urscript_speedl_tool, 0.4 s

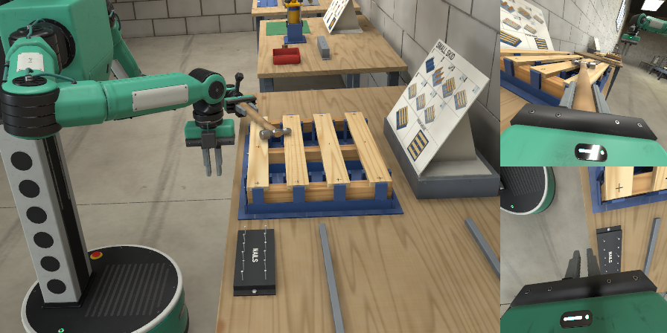R -121 569 1131, 0 100 0, 100 0 -1, 14. L -40 654 1738, 37 -3 -93, -93 -5 -37, 32. Base. Camera 749, -3 45 89, 100 6 0

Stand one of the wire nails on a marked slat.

speedl(in_tool([0.000, 0.000, 0.000, 0.00, 0.00, 0.00]), a=5) # right
rq_move(224) # right
speedl(in_tool([0.022, 0.012, 0.000, 0.00, -0.02, 0.58]), a=5) # left
rq_move(255) # left
set_base([0.000, 0.000, 0.000])
